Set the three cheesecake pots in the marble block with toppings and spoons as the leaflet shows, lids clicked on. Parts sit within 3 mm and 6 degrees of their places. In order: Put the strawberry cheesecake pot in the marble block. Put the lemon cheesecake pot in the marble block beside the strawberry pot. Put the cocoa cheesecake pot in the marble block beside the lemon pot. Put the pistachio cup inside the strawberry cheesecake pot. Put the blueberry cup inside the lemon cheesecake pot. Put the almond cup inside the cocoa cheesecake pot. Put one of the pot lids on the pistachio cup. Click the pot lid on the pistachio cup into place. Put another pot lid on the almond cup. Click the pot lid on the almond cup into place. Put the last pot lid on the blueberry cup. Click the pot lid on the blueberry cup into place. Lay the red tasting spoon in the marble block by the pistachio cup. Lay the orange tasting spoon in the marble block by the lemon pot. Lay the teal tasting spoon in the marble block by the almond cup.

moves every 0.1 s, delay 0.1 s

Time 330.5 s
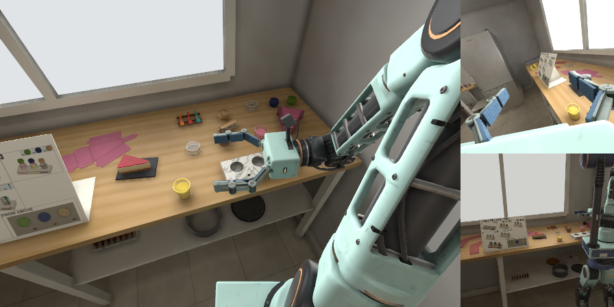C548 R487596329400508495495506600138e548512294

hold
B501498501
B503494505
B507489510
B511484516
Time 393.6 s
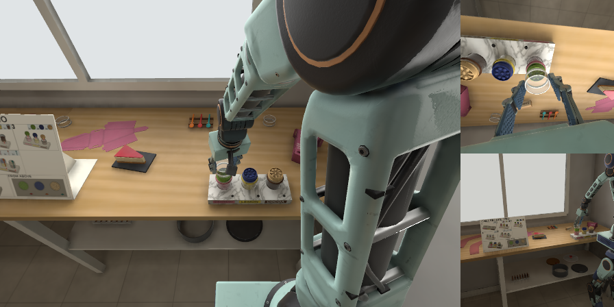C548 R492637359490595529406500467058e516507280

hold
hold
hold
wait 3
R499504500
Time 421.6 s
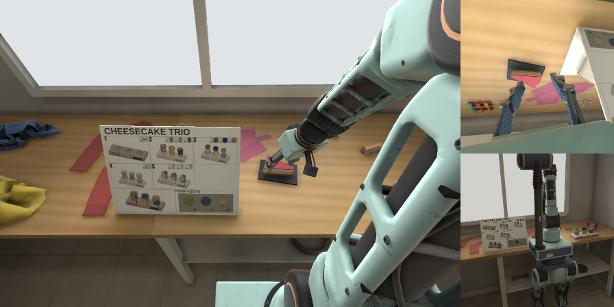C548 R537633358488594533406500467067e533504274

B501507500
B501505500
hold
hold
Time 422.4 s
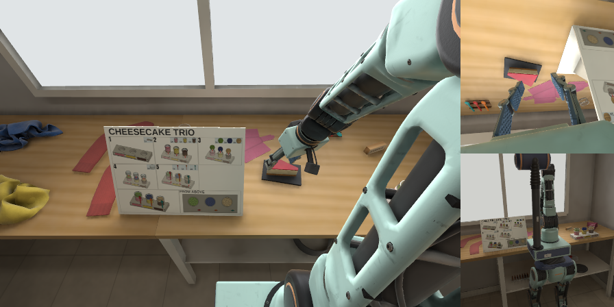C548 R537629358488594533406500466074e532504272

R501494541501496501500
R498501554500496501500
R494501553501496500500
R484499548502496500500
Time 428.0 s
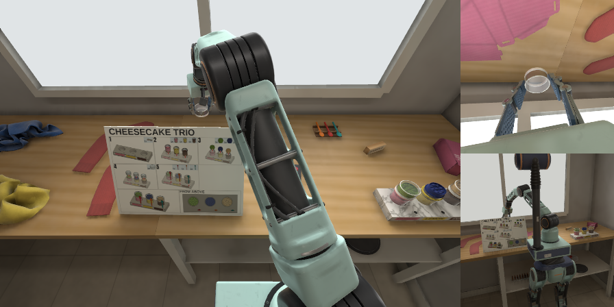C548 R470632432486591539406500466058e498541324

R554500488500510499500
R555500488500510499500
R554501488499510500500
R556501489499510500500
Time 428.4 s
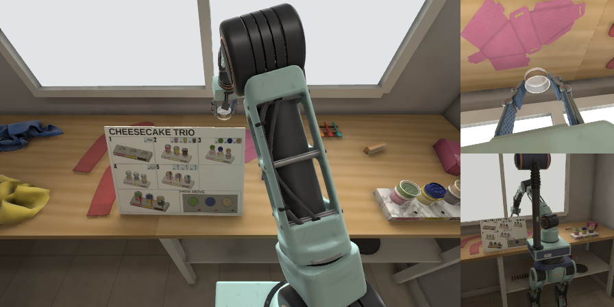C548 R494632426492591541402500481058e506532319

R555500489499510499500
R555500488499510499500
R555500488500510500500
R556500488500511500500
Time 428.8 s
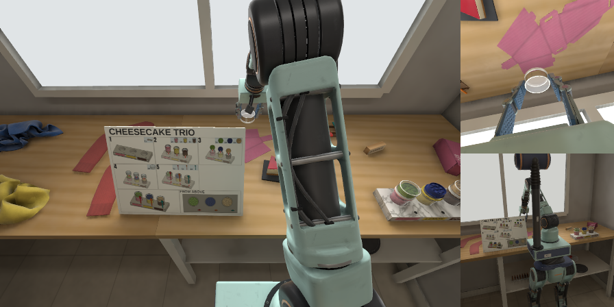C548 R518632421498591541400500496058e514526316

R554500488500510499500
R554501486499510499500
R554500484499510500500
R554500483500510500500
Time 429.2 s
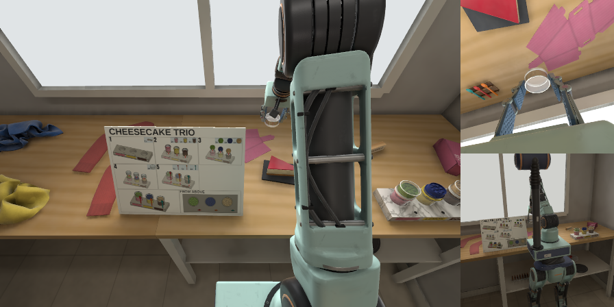C548 R542633415504591541401500511058e521523314

R553500480500510499500
R551500478500510499500e511495494
R552500476500511500500
R551501474499511500500
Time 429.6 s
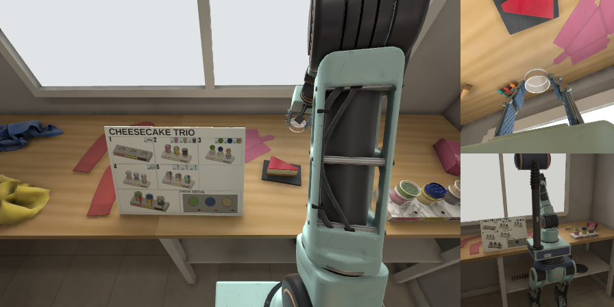C548 R564633406511591540403500526058e528520311

R550500473499510500500
R547500472500510500500
R548500469500511499500
R548500469500510499500
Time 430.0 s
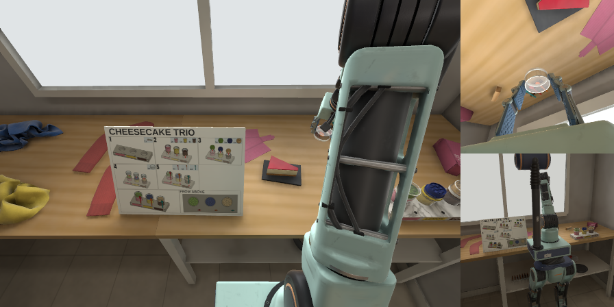C548 R586633394516591538409499541058e535518308

R547500470500510500500
R548501469499510500500
R548500469499510500500
R547500469500510500500
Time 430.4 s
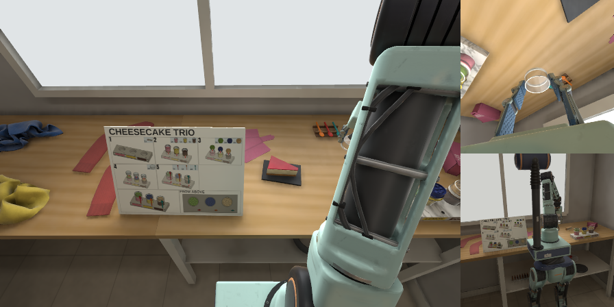C548 R606633380522591534416500554058e542517304

R548500469500511499500
R548500469500511499500
R547500470500510500500
R547501469500510500500
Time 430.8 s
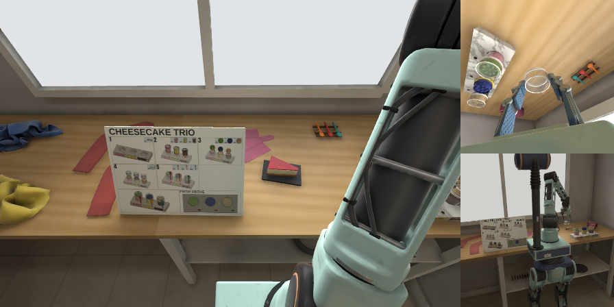C548 R627633367527591531425500566058e550517302

R547501469500510500500e517507502
R547500469500510499500
R547501470499510499500
R544504471499509500500
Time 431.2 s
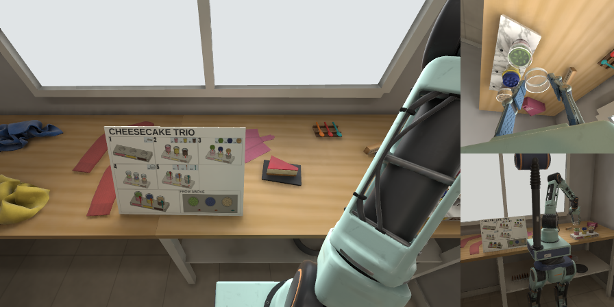C548 R648633353531591526436500577058e558520302

R540506474500508500500
R529509481
R517511489500502499500
R507509496
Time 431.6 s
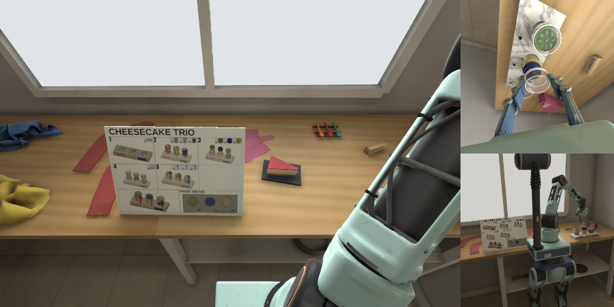C548 R662636343533592523443500582058e568525303

R501506499
hold
R500501500
hold
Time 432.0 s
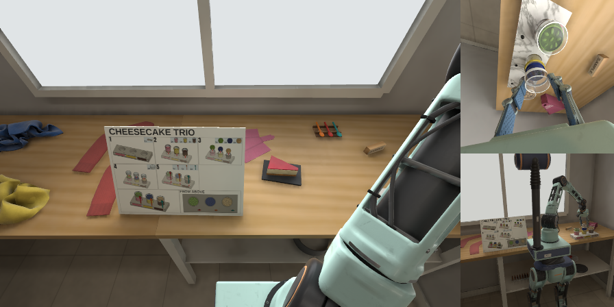C548 R663638343534591523444500583058e570526303

hold
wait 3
R500503499
R500506498
R500510499
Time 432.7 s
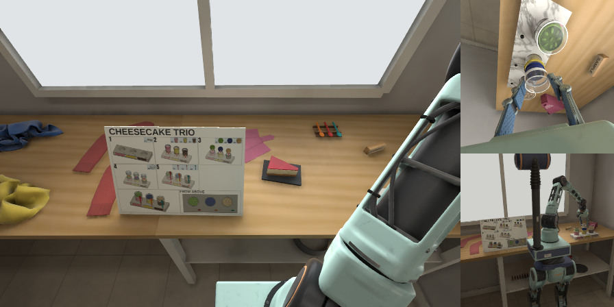C548 R663638343534591523444500583058e570526303

R500512500
R499513500
R500512500
R500509500501500500497
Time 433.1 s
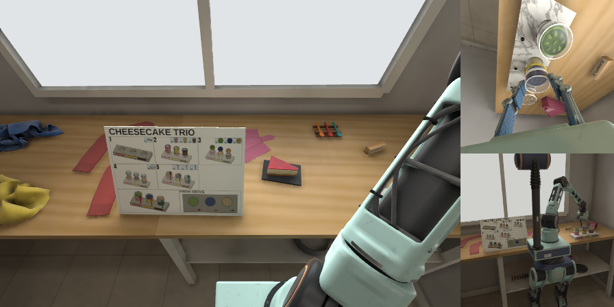C548 R663644342534591523444500583058e572528304

R500505500501500500510
R500502500500500500508
hold
R500500500
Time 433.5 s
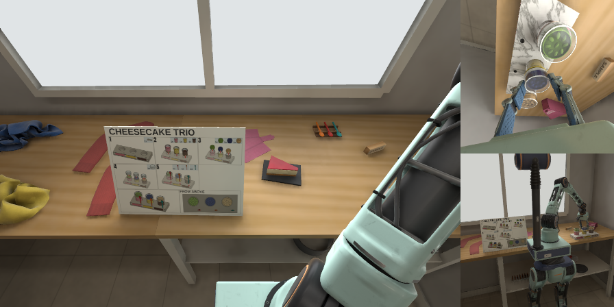C548 R663646342534591523444500583059e574529304

hold
hold
hold
hold
R501493501
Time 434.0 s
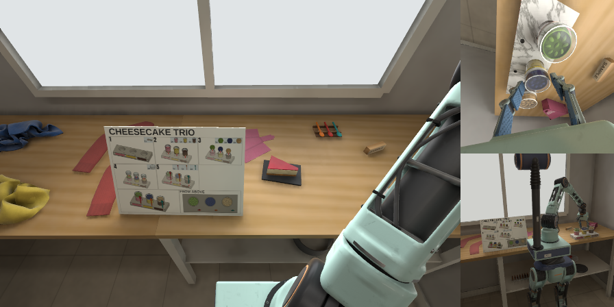C548 R663646342534591523444500583067e574529304

R502487501
R502484502
R503486503
R503491502
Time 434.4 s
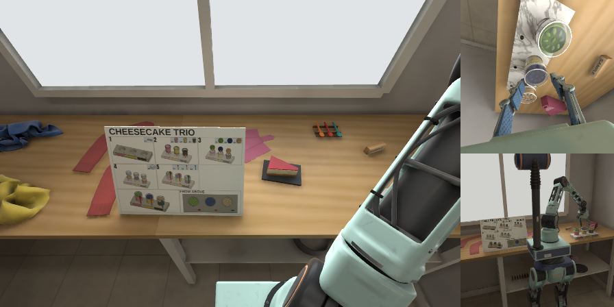C548 R664642343534591523444500583067e572528303

hold
hold
R500500500500500500472
hold
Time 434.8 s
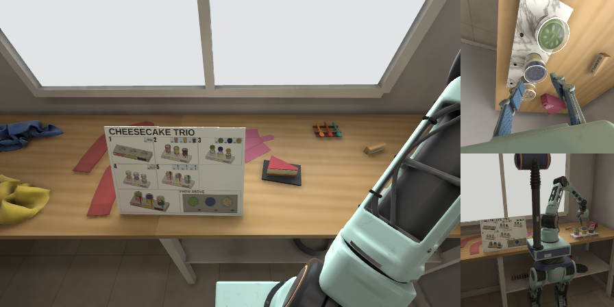C548 R665640343534591523444500583067e571527303

hold
hold
hold
hold
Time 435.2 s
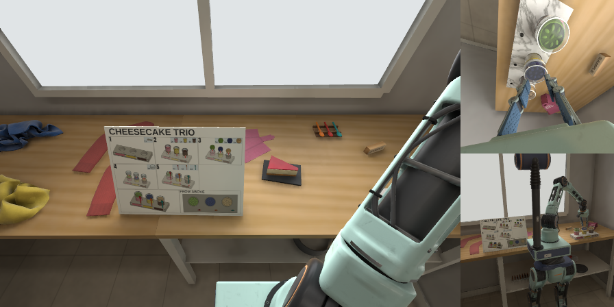C548 R665640343534591523444500583039e571527303

R500501500
R500504500
R500507501
R501509501
R501510501
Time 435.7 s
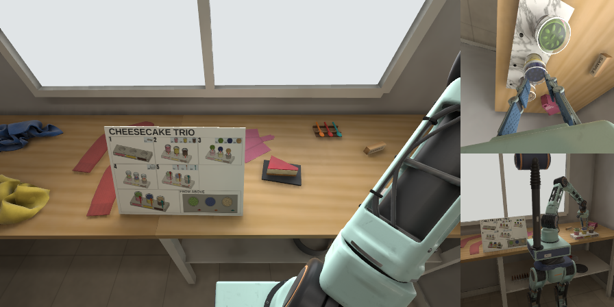C548 R665641344534591523444500583039e572528304

R501513501
R501514501
R501515501
R501514501499499501503
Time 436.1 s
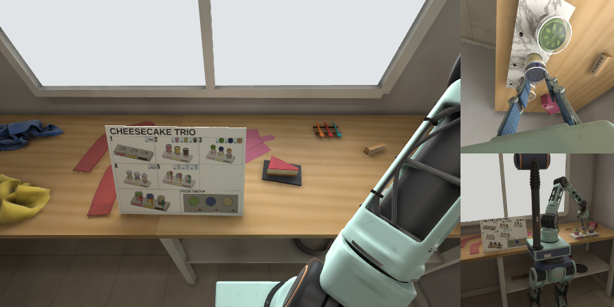C548 R666641344535591524444500583039e574528304

R500508500
R499502500500500501504
R499498500
R499496500500500500520
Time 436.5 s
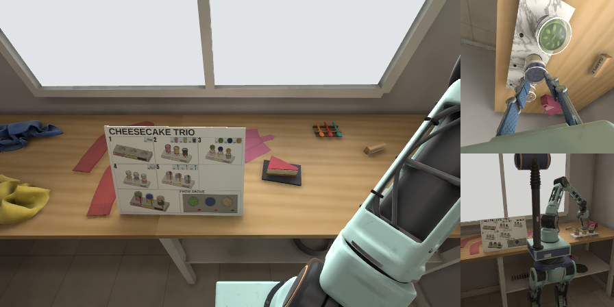C548 R665641344534591524444500583045e572528303

R500496499
hold
hold
R500501500
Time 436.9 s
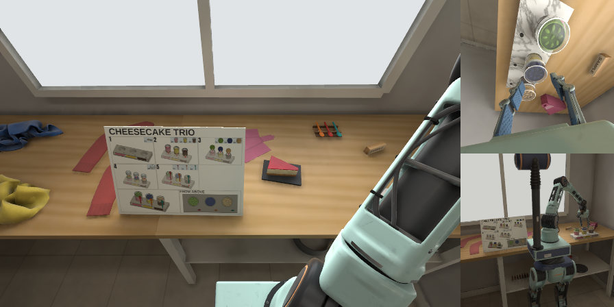C548 R665640343534591523443500582067e572527303

R498507499
R495513497
R496512497
R499507499
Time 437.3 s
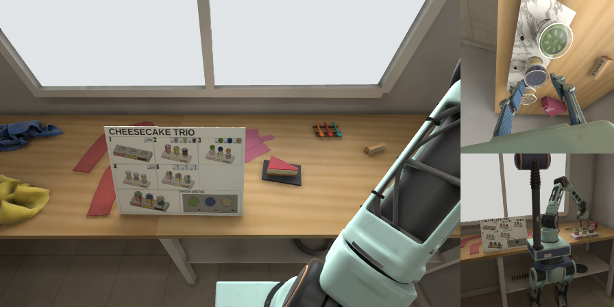C548 R663644342534591523443500582067e572528303

hold
hold
R500500500500500500486
hold
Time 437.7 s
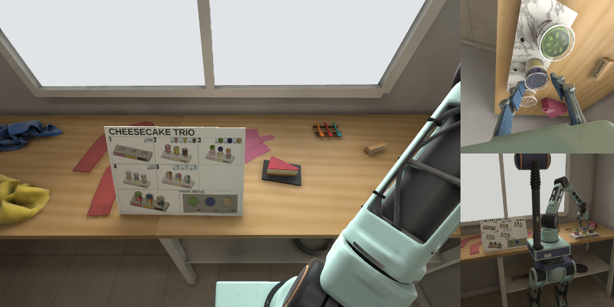C548 R663645342534591523443500582067e573528303

hold
hold
hold
hold
R500500500500500500492
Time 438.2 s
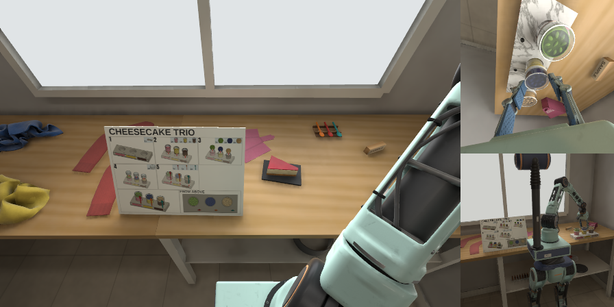C548 R663645342534591523443500582058e573528303

R500498500
R500496500
R500495500
hold
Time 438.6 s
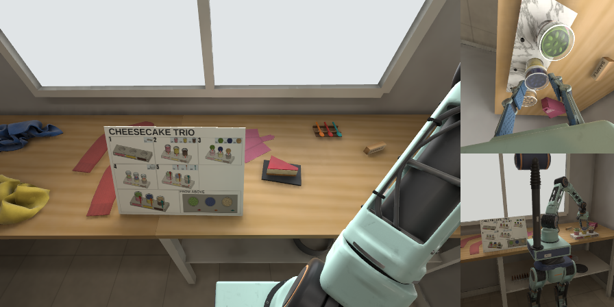C548 R663644342534591523443500582058e573528303

hold
hold
R500502500
R500504500500500500510
R500503500500500500509
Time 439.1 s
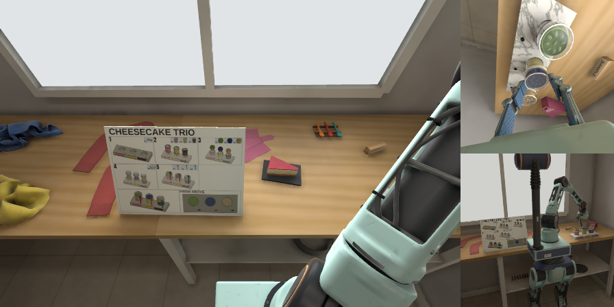C548 R663644342534591523443500582058e573528303

R500501500
hold
hold
hold
R497489498501502502500
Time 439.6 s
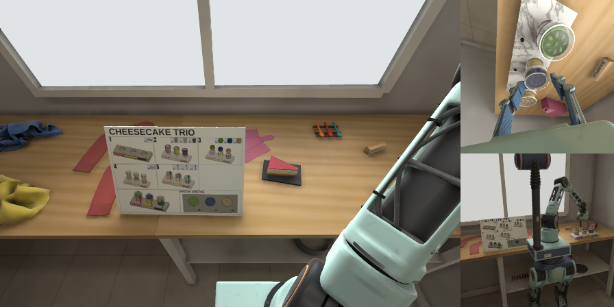C548 R663645343534591523443500582067e573528303

R494479498502505503500
R491480508503509506500
R488489520504512509470
R486496527505514511500
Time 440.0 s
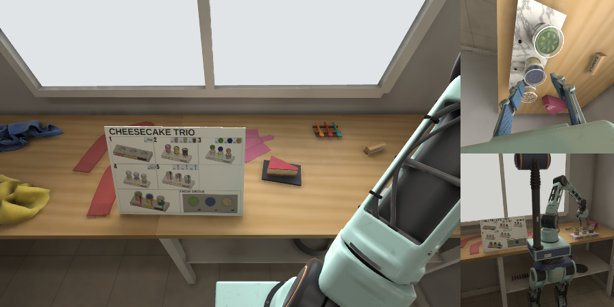C548 R661638343531592524450495586067e570526303

R485497528505515511500
R485498528505516511500e495510517
R484500529505516511500e495510516
R484500529506515511500e497509512
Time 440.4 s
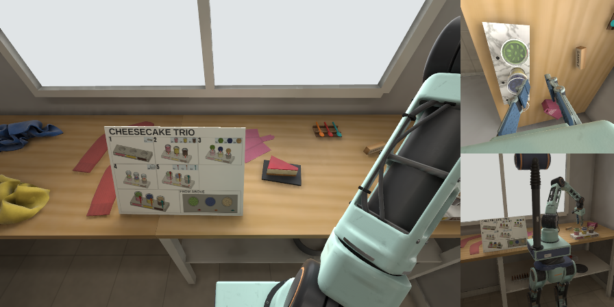C548 R655637355521594525472481594037e568529309

R485500528506515510500e499508510
R485500528506515510500
R484500530506515511500
R484500529506515511500
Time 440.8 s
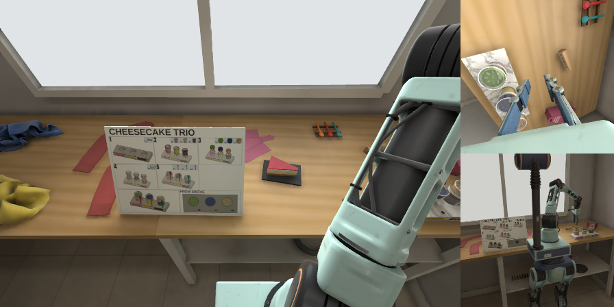C548 R649637366514595528495472596037e567533314

R485501528505515511500
R485500529506515511500
R485501529506515511500
R485500528506515510500
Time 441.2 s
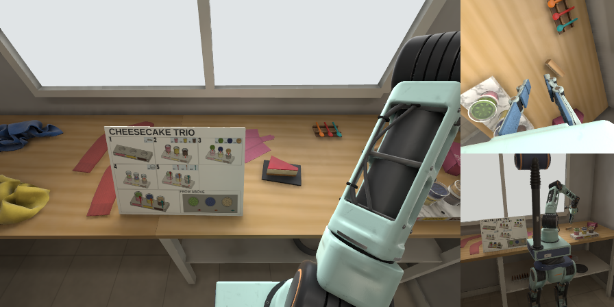C548 R642637379506594534522466591037e567537318

R485500529506515510500
R484500529506515511500
R485500529505515511500
R485500528505515510500
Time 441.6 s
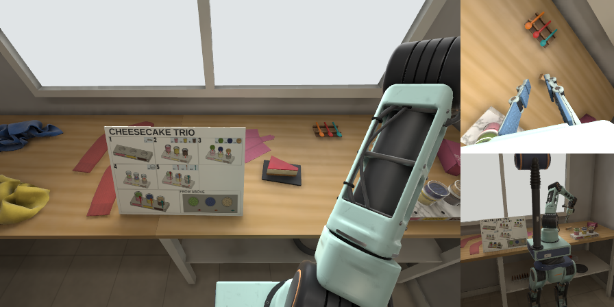C548 R635637393499591542550464579037e566540321

R485500529506516510500
R485500529506516511500
R485500529506515511500
R486501528506515510500
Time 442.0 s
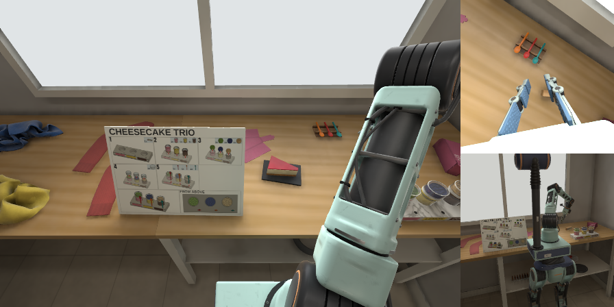C548 R628637405495586550573468561037e565543324

R485501528506515510500e493506508
R484501529506515511500
R485502529505515510500
R486504528505515510500
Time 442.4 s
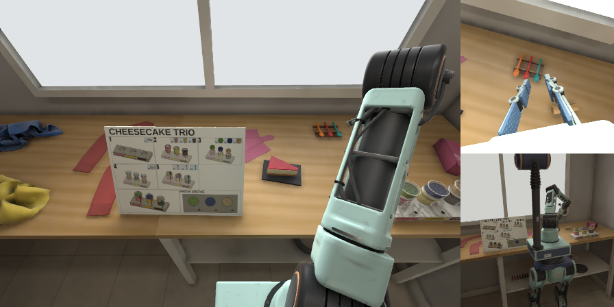C548 R622638418494581559589477540037e563545327

R485505528506515510500
R486508527506516511500
R487512526506515510500
R488517523505514509500
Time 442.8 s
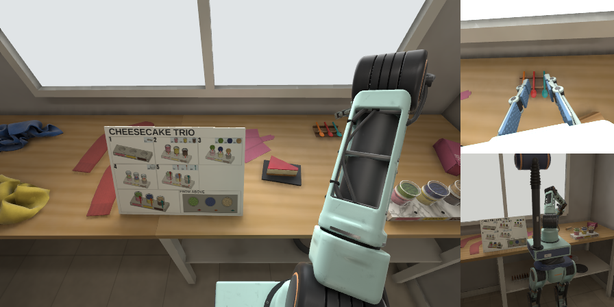C548 R616640430497575566598490517037e560548330

R491520517505512508500
R495522510503507505500
R500521503
R500515501
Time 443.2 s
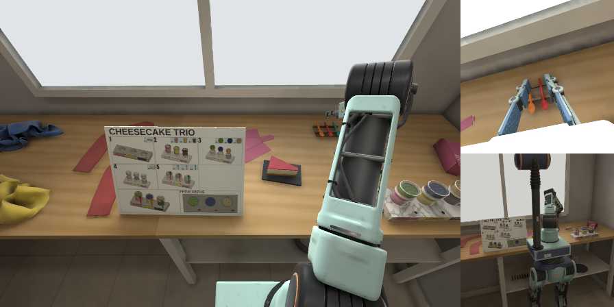C548 R612648438500571571600500500037e560554333

R500508500
hold
hold
R500500500
